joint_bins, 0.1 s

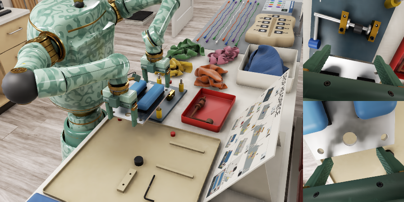R joints 119 57 -110 129 -117 99 -48, 407 -239 109, -1 -4 -100, 100 -3 -1, 90. L joints 124 13 -113 110 -98 82 -26, 417 30 108, -1 5 -100, 100 -3 -1, 90. Torso joints 241. Base. Camera 881 -894 737, -39 72 -57, 90 44 -6

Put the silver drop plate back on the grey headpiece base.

126 120 131 126 129 128 135 208 129 136 126 133 127 127 123 210 128 128 128 128
